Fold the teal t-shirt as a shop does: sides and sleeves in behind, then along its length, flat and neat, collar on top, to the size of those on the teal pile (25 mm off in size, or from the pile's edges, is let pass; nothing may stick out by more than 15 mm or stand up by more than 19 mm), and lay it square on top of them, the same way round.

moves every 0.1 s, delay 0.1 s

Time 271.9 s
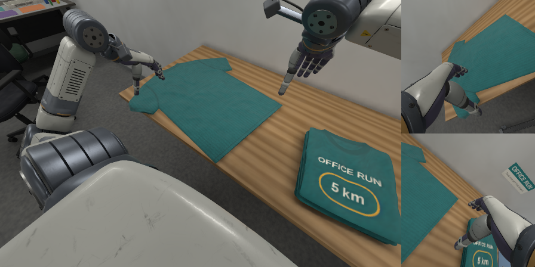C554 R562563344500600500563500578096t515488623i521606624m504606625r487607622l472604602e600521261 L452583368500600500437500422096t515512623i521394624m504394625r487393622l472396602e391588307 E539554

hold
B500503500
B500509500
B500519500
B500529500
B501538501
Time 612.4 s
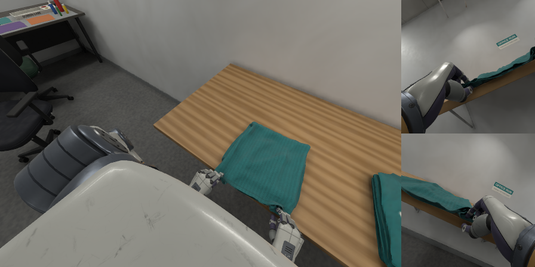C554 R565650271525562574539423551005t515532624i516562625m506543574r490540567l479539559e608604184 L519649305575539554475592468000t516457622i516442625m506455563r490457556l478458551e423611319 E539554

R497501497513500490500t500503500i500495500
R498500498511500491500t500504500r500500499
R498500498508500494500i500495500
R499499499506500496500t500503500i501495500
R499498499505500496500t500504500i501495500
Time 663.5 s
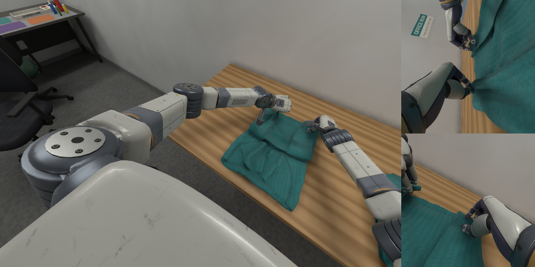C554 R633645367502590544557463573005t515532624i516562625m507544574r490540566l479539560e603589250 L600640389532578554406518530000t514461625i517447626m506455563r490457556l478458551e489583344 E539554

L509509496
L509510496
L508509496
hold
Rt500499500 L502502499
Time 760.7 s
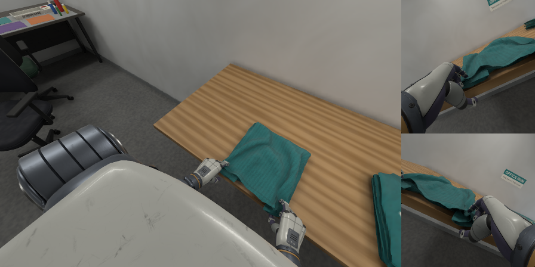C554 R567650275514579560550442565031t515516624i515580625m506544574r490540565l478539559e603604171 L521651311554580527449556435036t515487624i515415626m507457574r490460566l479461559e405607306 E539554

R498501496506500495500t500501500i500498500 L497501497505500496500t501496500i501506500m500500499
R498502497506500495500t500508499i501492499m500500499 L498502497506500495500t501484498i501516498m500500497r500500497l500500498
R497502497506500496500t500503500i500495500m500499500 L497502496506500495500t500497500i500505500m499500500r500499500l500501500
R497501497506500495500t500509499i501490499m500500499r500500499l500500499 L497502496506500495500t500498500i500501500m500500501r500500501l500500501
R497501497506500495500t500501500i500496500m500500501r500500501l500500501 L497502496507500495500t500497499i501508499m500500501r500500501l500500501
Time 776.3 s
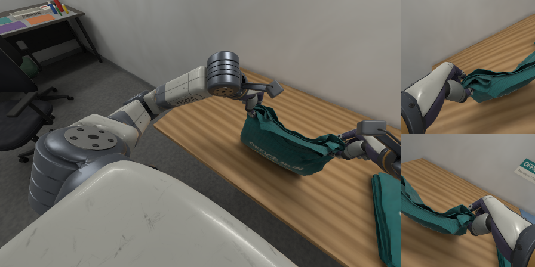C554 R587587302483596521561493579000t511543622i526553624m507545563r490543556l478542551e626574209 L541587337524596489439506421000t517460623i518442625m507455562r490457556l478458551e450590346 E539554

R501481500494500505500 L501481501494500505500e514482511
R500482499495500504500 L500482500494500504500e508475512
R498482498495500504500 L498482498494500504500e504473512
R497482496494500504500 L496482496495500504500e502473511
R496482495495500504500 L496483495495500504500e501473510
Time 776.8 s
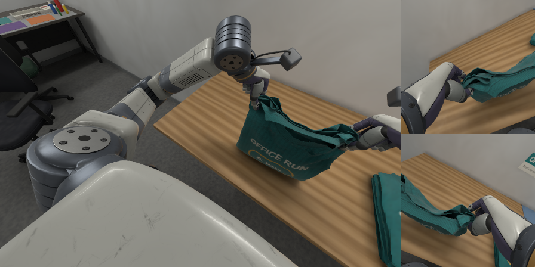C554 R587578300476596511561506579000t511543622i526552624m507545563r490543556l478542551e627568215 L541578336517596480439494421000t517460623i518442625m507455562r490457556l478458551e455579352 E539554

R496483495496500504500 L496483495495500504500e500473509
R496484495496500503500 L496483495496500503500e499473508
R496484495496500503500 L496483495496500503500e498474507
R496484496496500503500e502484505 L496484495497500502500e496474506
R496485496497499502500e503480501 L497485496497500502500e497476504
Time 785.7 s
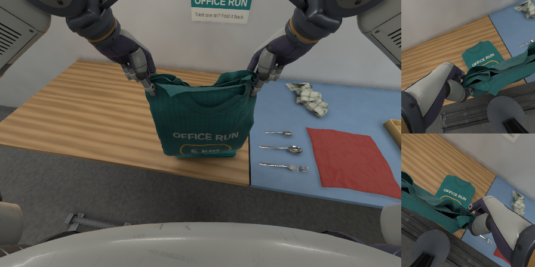C553 R529558324473591468503534594000t510543621i526552624m507545563r490543556l478542551e614543299 L470559326525591467498467406000t516460623i518442625m507455562r490457556l478458551e384543300 E500554

R504507491496501500500 L503506495496502500500
R503507491496502500500 L503507495496502500500
R503509491496502500500 L503509495496502500500
R503510491497502501500 L502511495497502500500
R502512492497501501500 L502512496497502500500
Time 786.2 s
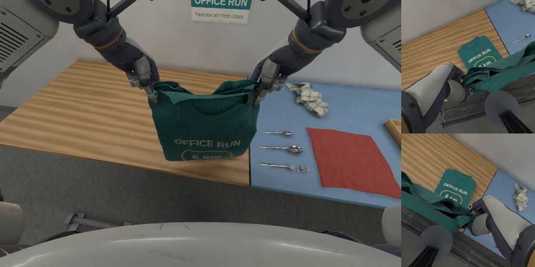C553 R530562320472589463505540592000t510543621i526552624m507545563r490543556l478542551e616545297 L472562323524589460495460408000t516460623i518442625m507455562r490457556l478458551e385545301 E500554

R502511494497501500500 L502512497
R501511496 L501511498498501500500
R501511498499500500500 L500511499498500500500
R501510499499500500500 L500510499
R501509499 L501509499
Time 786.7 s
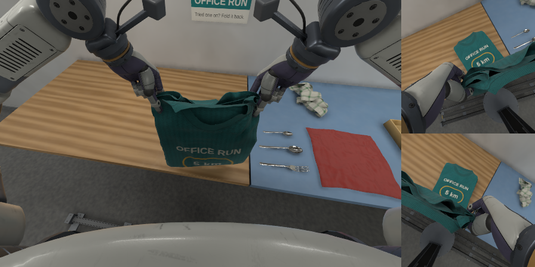C554 R531567317471587461506543590000t510543621i526552624m507545563r490543556l478542551e618548295 L472568321523587457493457410000t516460623i518442624m507455562r490457556l478458551e384548300 E500554

R501509499499500500500 L501509499499500500500
R500509500 L500508499
R500508500 L500507500
R500506500t507515494 L500506500
L500504500
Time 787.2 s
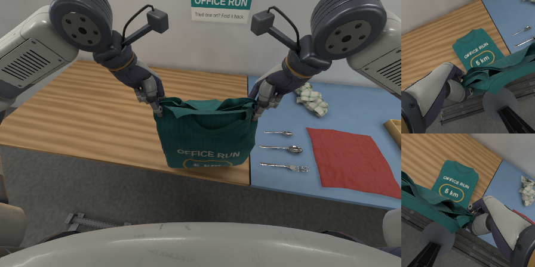C554 R531572317471587460506544590000t510543621i526552624m507545563r490543556l478542551e619550294 L472572321523587456493456410000t516460623i518442624m507455562r490457556l478458551e384550300 E500554

R500501500
hold
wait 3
L499500500
hold
hold
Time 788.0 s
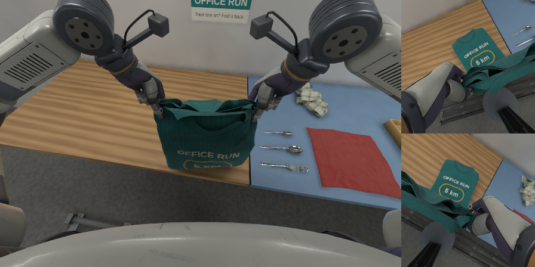C553 R531572317471587460506544590000t510543621i526552624m507545563r490543556l478542551e619550294 L472573321523587456493456410000t516460623i518442624m507455562r490457556l478458551e384550300 E500554

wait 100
R500500503 L499500503
R500501507 L499501506
R500502509 L499502509
R500503511500499500500 L500503510
R499503512 L499503511500499501500
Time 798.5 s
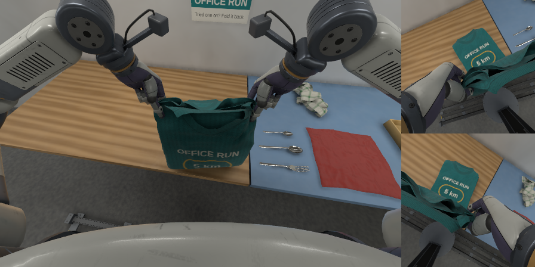C553 R531573320471587460506544590000t510543621i526552624m507545563r490543556l478542551e618551295 L472573323523587456493456410000t516460623i518442624m507455562r490457556l478458551e384551300 E500554

R499503512 L499503511
R499504513 L499503512500499500500
R500505514500499500500 L500504512
R500505515 L500505513
R500505515 L500506514500499500500
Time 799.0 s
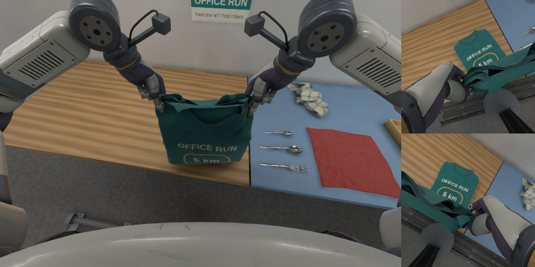C553 R531575326472587459505544590000t510543621i526552624m507545563r490543556l478542551e616552297 L472575329523587456495456410000t516460623i518442624m507455562r490457556l478458551e385552301 E500554

R500506516 L500507514
R500507516500499500500 L499507514500499500500
R500508516 L499508514
R500509516500499500500 L500508515501499500500
R500510517500499501500 L500509515
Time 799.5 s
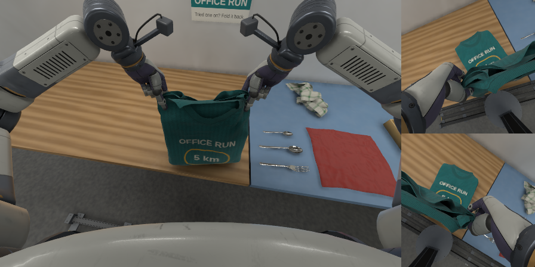C553 R531578333472587459504544590000t510543621i526552624m507545563r490543556l478542551e614554298 L471578336524587456496456410000t516460623i518442624m507455562r490457556l478458551e387553302 E500554

R500510517e498501502 L500510515500499500500
R500510516501499500500e498501502 L500511514500499500500
R500510515 L500511514500499500500
R500510515500499500500 L499510513500499500500
R500510515500499500500 L500510513500499500500
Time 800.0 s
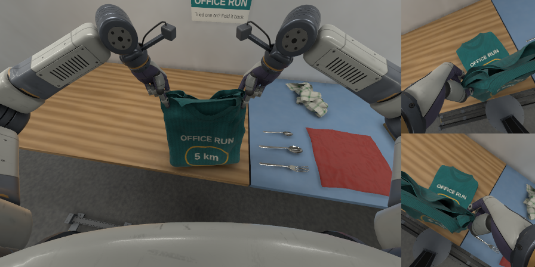C553 R531584342473587458503544590000t510543621i526552624m507545563r490543556l478542551e612556300 L472584344524587457497456410000t516460623i518442624m507455562r490457556l478458551e389556304 E500554

R500511515500499500500 L500510513
R500511514 L500511513500499500500
R500511514500499500500 L500511512
R500510513 L500511512
R500510512 L500510511501499500500
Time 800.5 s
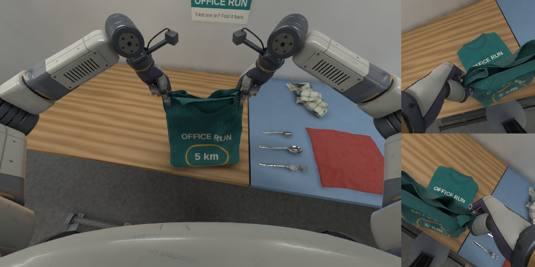C553 R531589350474587458501544590000t510543621i526552624m507545563r490543556l478542551e610559302 L472589350525587457499456410000t516460623i518442624m507455562r490457556l478458551e391559305 E500554

R501510511 L500510510
R500510511 L500509509
R500509510501499500500 L500509509
R500508509 L499508508
R501507508 L499508507500499500500
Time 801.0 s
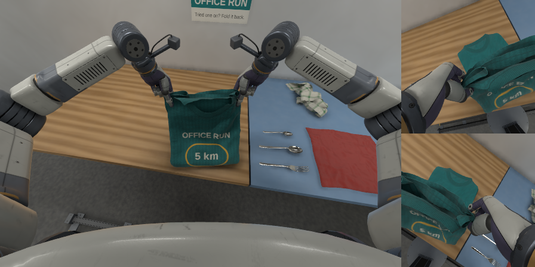C554 R531594355474587458500544590000t510543621i526552624m507545563r490543556l478542551e608561303 L472594355525587458499456410000t516460623i518442624m507455562r490457556l478458551e392561306 E500554

R500507507 L500506506
R500506506 L500506505
L500504503
R500501501 L500502502
hold
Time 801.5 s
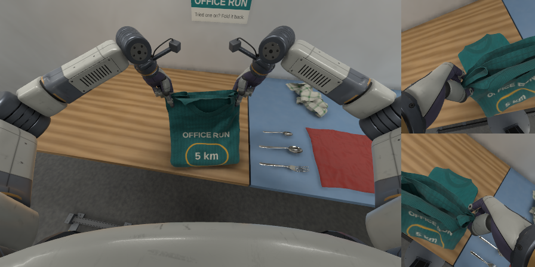C554 R531597358474587458500544590000t510543621i526552624m507545563r490543556l478542551e607562304 L471597357526587458500456410000t516460623i518442624m507455562r490457556l478458551e393562306 E500554

hold
hold
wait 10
R500501503 L500501502
R500503505499500500500 L500503505499500500500
R500505507 L500505507
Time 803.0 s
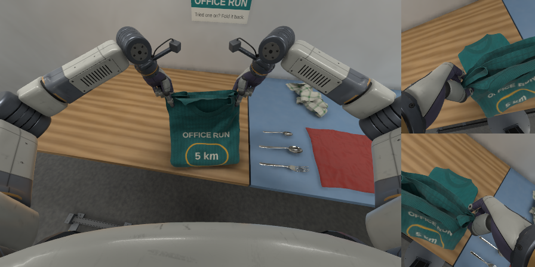C553 R531597358474587458500544590000t510543621i526552624m507545563r490543556l478542551e606562304 L472597358526587458500456410000t516460623i518442624m507455562r490457556l478458551e394562307 E500554

R500506509499500500500 L500506509
R500507510 L500507510499500500500
R500507510499500500500 L500507510e504499503
R500508510 L500508510
R500508511 L500508511
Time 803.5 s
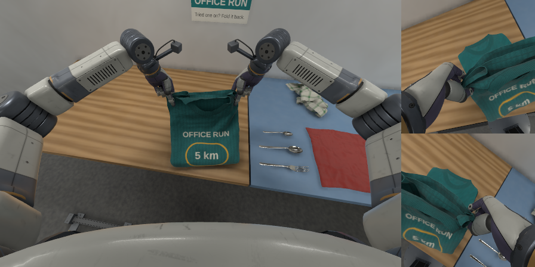C553 R531600363474586456500545589000t510543621i526552624m507545563r490543556l478542551e603563306 L472600363526586456500455411000t516460623i518442624m507455562r490457556l478458551e396562308 E500554

R500509512499500500500 L500509512499500500500
R500509513 L499509513
R500510513 L500510513
R500510513 L500510513
R500511513 L500511513500500500500
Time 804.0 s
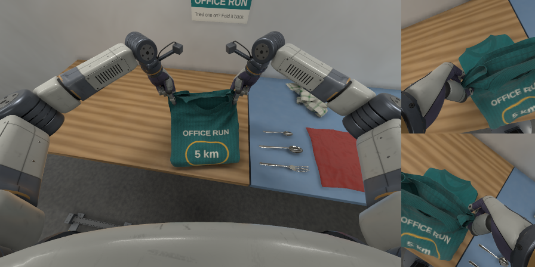C554 R531604369474585455500547589000t510543621i526552624m507545563r490543556l478542551e599565308 L472605369526586455500454411000t516460623i518442624m507455562r490457556l478458551e400564310 E500554

R501511513500500500500 L500511513
R501512513 L500511513
R500512513e492499505 L500511513
R500512513e491501505 L500512513
R500511513e490501506 L500512513
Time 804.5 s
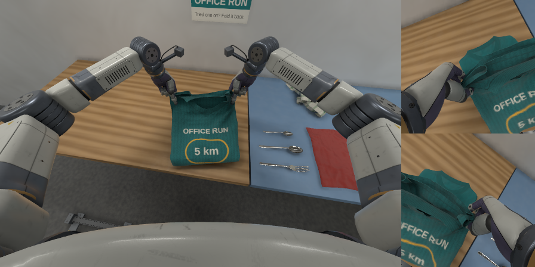C554 R531610375474585455500547588000t510543621i526552624m507545563r490543556l478542551e596566310 L472610375526586455500454411000t516460623i518442624m507455562r490457556l478458551e404565312 E500554

R500512513 L500512513
R501512513500500500500 L500512513
R500512512 L500512512
R500512512 L500512512500500500500
R500511511 L500512511
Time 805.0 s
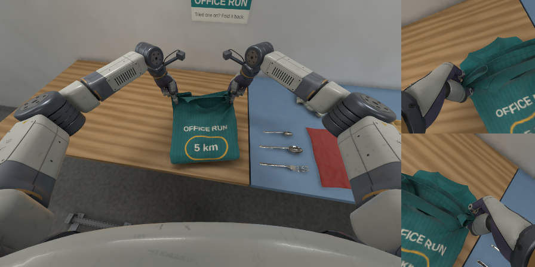C553 R531616382474585455500547588000t510543622i526552624m507545563r490543556l478542551e590568313 L472617381526585455500453412000t516460623i518442624m507455562r490457556l478458551e410568314 E500554

R500511511 L500512511
R500511510 L500511510
R500511509 L500511509
R501511508 L499510509
R500510508 L499510508
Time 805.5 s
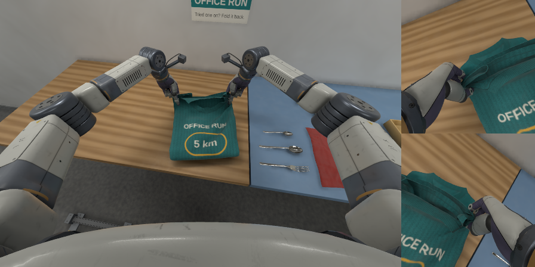C553 R531622387474585455500547588000t510543622i526552624m507545563r490543556l478542551e585569315 L472622386526585455500453412000t516460623i518442624m507455562r490457556l478458551e415570316 E500554

R500509508 L500509507
R500508507 L500509507
R500508506 L500507506
R500506505 L500506505
R500504503
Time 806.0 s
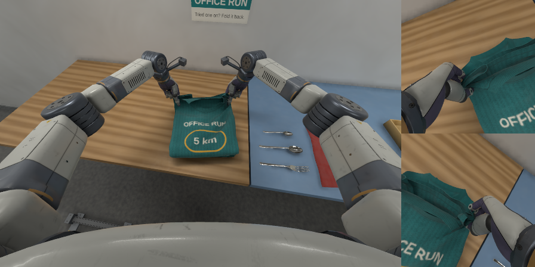C553 R531626390474585455500547588000t510543622i526552624m507545563r490543556l478542551e581571316 L472627390526585455500453412000t516460623i518442624m507455562r490457556l478458551e419571317 E500554

hold
hold
hold
hold
hold
hold
hold
hold
hold
hold
R500500500
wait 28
R500500502 L500501502
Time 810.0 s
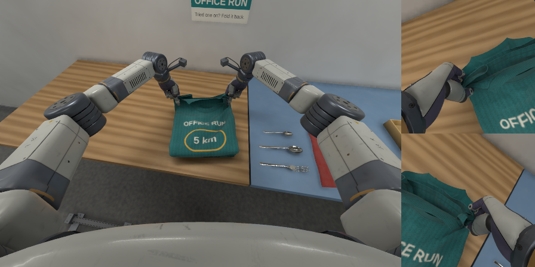C553 R531627390474585455500547588000t510543622i526552624m507545563r490543556l478542551e580571316 L472627390526585455500453412000t516460623i518442624m507455562r490457556l478458551e419571317 E500554

R500500503 L500501504
R500501504 L500501505
R500502504 L500501506500501500500
R500502505500501500500 L500502506
R500502505 L500502506
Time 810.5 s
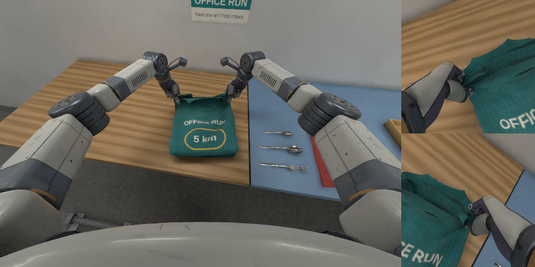C553 R531627392474585455500547588000t510543622i526552624m507545563r490543556l478542551e578570317 L471628393526585455499453412000t516460623i518442624m507455562r490457556l478458551e423570318 E500554

R500503505 L500503506
R500504504 L500504506
R500504504 L500504505500501500500
R500504503 L501504504
R500505503500501500500 L500504504
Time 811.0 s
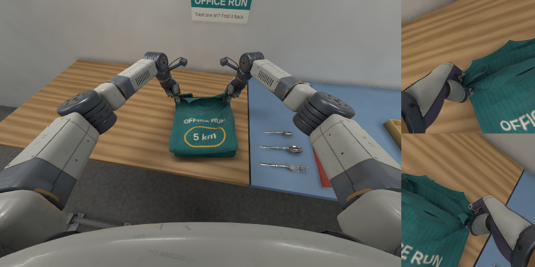C553 R531629394473585455501547588000t510543622i526552624m507545563r490543556l478542551e575571318 L472629395525585454498453412000t517460623i518442625m507455562r490457556l478458551e427570319 E500554

R500505503 L500505504
R501504502 L500504503
R500503502 L500504502
hold
hold
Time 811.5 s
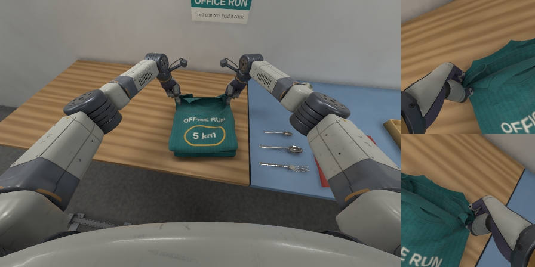C553 R531631395473585455502547588000t510543622i526552624m507545563r490543556l478542551e574571318 L472631396525585454498453412000t517460623i518442625m507455562r490457556l478458551e430570319 E500554

hold
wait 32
R500501502503500500500i494485493 L500500503503501500500i501519492
R500500503506500500500t506506498i493492496m500499503r500499502l500499501 L500500504506501500500t500491497i500511496m500501503r500501502l500501501
R501500503508500500500t505488502i490509500m499499506r500498506l500499503 L499500504508500500500t499509501i498494500m500503505r500503506l501502506
R501500503508500500500t505476503i489522501m499499510l501498507 L499500503508499500500t499521502i499483501m500501506r500502507l501502505
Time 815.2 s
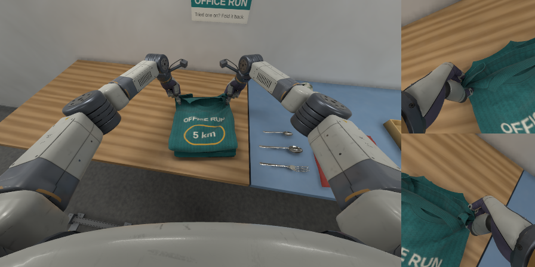C553 R531631396473587460502542591000t509543621i523553624m507544564r490542557l478541552e577572317 L472631397525588458498458409000t516461623i516441625m507455564r490457557l478459551e426571318 E500554

R500500502509500499500t508475503i494523501m500500510 L499500502509500500500t499523501i499482500m500500508r500501505e479502494
R500500502511500499500t503490501i497509501m500500503r500500502 L500499502511500500500t499509500i499494500l500500502
R500499501514500500500t501490500i499509500m500500502r500500502l500500502 L500498501514500499500t500509500i500493500m500500505r500500502
R500498501516500500500t500498500i500502500r500500502l500500502e525503489 L500498500516500499500t500504500i500497500r500500502l500500502
R500497500517500500500t499492500i500508500r500500502 L500498500517500499500t500508500i500492500r500500502l500500502
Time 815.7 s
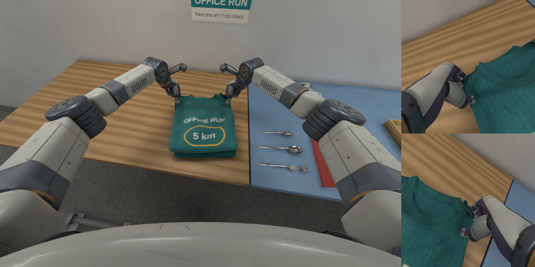C554 R531631398474594477502524597027t516518625i515576626m506543573r490541563l479539558e587574313 L471631399525594476498476403027t515482624i515424625m507456574r490459564l479460557e415574314 E500554

R500497500517500500500t499497500i500503500r500500502 L500497500517500499500t500503500i500496500r500500502
R500498500517500500500t499493500i500506500 L500497500517500500500t500506500i500494500l500500501
R500497501518500500500r500500501 L500497500517500500500r500501501
R500497500518500500500 L500497501518500499500
R500496500518500500500 L500497500518500499500t501501500
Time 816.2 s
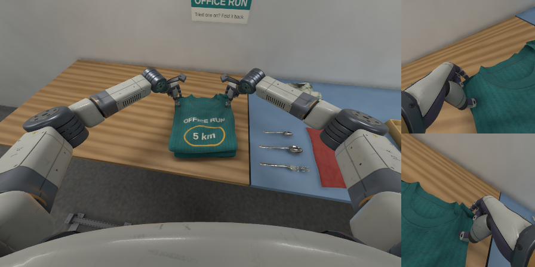C553 R531629399474596506502494600038t515510625i515583626m506543574r490541566l478539560e596578306 L472630400526597505498505400039t514490624i515416625m507457574r490460566l478461559e404578309 E500554

R499496499518500500500 L500496500518500499500
R500496499517500500500 L500496500518500500500e489514487
R500496500517500500500 L500496500517500500500e492515487
R500496501516500499500 L500496500516500499500e495518487
R500496503513500499500 L500496503513500499500
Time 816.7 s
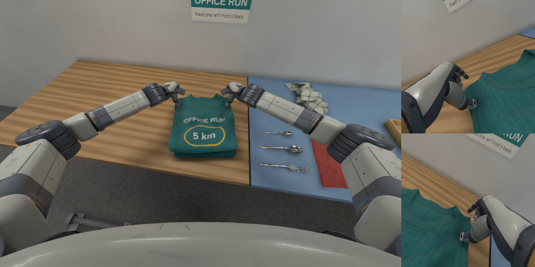C553 R531627400475591532502468595039t515509625i515584626m506543574r490541566l478539560e600584301 L472627401526591531498533405040t515491624i515416625m507457574r490460566l478461559e400583304 E500554

R500496507509500500500 L500497507509500500500
R500496510508500500500 L500496510507500500500
R500498510507500500500e495505500 L500497510507500500500
R500498509505500500500 L500498509505500500500
R500498508503500500500 L500499508503500500500
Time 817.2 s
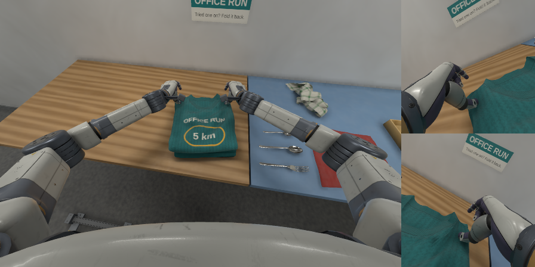C554 R531625404475584548502451587039t515509625i515584626m506543574r490541566l478539560e598589299 L472625405527584547498549413040t515491624i515416625m507457574r490460566l478461559e402590301 E500554

R500499508502500500500 L500500508502500500500
R500500509502501500500 L500500509503500500500
R500500509502500500500 L500500509
R500499508502500500500 L500499508502500500500
R500496507503500500500 L499496507503500500500
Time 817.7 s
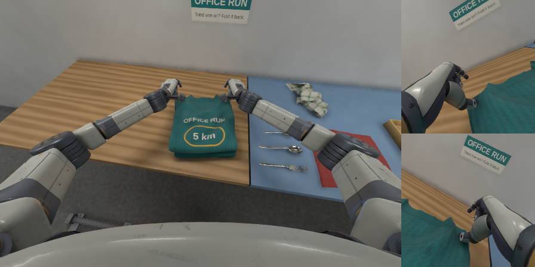C554 R531625408475583551502448585039t515509625i515584626m506543574r490541566l478539560e596590300 L472625410527582550498552415040t515491624i515416625m507457574r490460566l478461559e404591302 E500554

R500494506504500500500 L500493505503500500500
R500492505504500500500 L500492505503500500500
R501491504 L499491504
R504490499496500500500 L496489499497499500500
R508487493490500500500 L492486492491499500500
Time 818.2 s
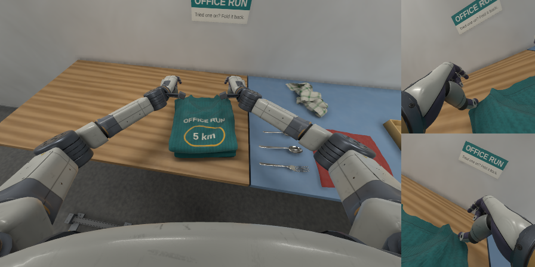C554 R531621411475580554502444583039t515509625i515584626m506543574r490541566l478539560e596589301 L471622412527580553498555417040t515491624i515416625m507457574r490460566l478461559e404589302 E500554

R510484489487499500500 L490485488487499500500e481468507
R511485488486499500500 L489485486485499500500e482466506
R511485488485499500500 L489485487485499500500e485468505
R510486489485499500500 L490486487485500500500
R510486489485499500500 L490487487485500500500
